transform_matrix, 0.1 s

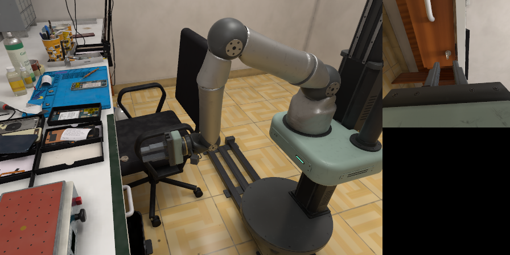R 615 -51 68, 100 -1 -4, 4 -1 100, 27. Camera 661 588 614, -25 -78 -57, -95 30 0
matrix: 0.012 0.043 0.999 0.615 1.000 -0.013 -0.012 -0.051 0.013 0.999 -0.043 0.068; gripper: 0.027

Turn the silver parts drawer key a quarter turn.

matrix: -0.002 0.003 1.000 0.622 1.000 0.003 0.002 -0.050 -0.003 1.000 -0.003 0.067
